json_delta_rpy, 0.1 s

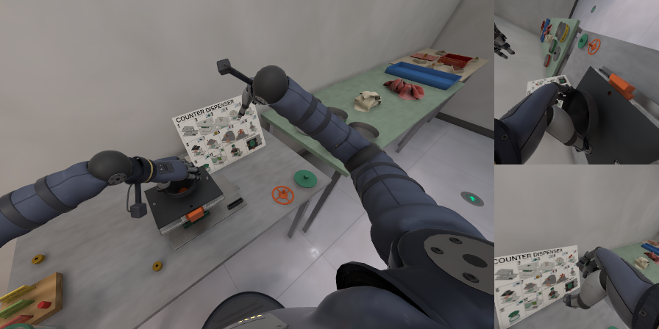R 627 -205 380, 45 21 -87, 79 -54 29, 43, tips 15 7 124, 15 87 125, 6 44 74, -10 40 66, -22 39 59. L 521 58 207, 36 7 -93, -15 99 1, 96, tips 12 15 122, 22 -111 122, 6 -109 125, -11 -106 122, -28 -100 105. Base. Head -21 47. Camera 125 -28 662, 64 -24 -73, -35 -94 0

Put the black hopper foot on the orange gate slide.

{"left": {"position": {"x": 0.3, "y": -0.1, "z": -0.5}, "grip": 0.99}}
